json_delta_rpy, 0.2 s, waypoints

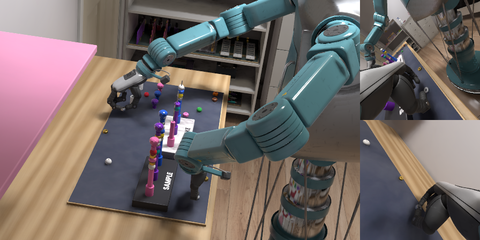R 595 -127 31, 4 1 -100, 94 33 4, 3, tips 18 33 106, 18 58 108, 6 45 64. L 325 238 30, 0 -4 -100, 4 100 -4, 14, tips 17 -26 107, 17 -67 108, 6 -44 74. Base. Camera 305 1497 939, 6 -87 -49, -99 -12 10

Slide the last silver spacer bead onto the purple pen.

{"right": {"position": {"x": -59.0, "y": 6.5, "z": 64.9}, "rotation": {"roll": 0.1, "pitch": 0.3, "yaw": 11.0}, "grip": 0.00, "thumb": {"thumb_x": 0.8, "thumb_y": 2.2, "thumb_z": -1.4}, "index": {"index_x": 1.2, "index_y": -4.1, "index_z": -1.4}, "middle": {"middle_x": 0.0, "middle_y": 0.0, "middle_z": -0.1}}, "left": {"position": {"x": 0.1, "y": 0.1, "z": 0.5}, "rotation": {"roll": 0.0, "pitch": 0.0, "yaw": 0.4}, "thumb": {"thumb_x": -0.1, "thumb_y": 0.0, "thumb_z": 0.0}, "index": {"index_x": -0.2, "index_y": -0.5, "index_z": -0.1}, "middle": {"middle_x": 0.0, "middle_y": 0.0, "middle_z": -1.0}}, "base": {"forward": -0.3, "left": 0.5, "turn_left": 0.0}}
